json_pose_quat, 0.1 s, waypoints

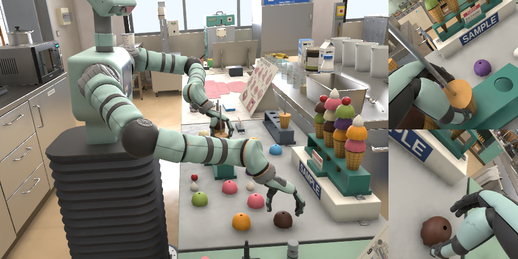R 560 -442 848, 0 0 -100, 96 -26 0, 62, tips 13 2 104, 18 76 105, 4 77 105. L 434 -43 916, -2 -29 -96, -100 3 1, 41, tips 13 -11 104, 18 -64 105, 3 -64 105. Base. Camera 317 -1215 1398, 1 94 -35, 100 -3 -6
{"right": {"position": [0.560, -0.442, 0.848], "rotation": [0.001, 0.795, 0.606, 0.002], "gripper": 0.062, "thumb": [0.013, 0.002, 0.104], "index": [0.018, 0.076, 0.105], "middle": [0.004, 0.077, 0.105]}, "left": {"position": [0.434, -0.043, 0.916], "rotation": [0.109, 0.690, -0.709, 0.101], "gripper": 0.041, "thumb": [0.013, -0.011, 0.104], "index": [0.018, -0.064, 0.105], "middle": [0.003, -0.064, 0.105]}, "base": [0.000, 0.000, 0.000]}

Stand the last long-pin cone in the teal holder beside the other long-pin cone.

{"right": {"position": [0.561, -0.441, 0.824], "rotation": [0.000, 0.795, 0.607, 0.003], "gripper": 0.053, "thumb": [0.013, 0.007, 0.104], "index": [0.018, 0.071, 0.105], "middle": [0.004, 0.073, 0.105]}, "left": {"rotation": [0.109, 0.685, -0.714, 0.100], "gripper": 0.042, "thumb": [0.013, -0.010, 0.104], "index": [0.018, -0.066, 0.105], "middle": [0.003, -0.065, 0.105]}}
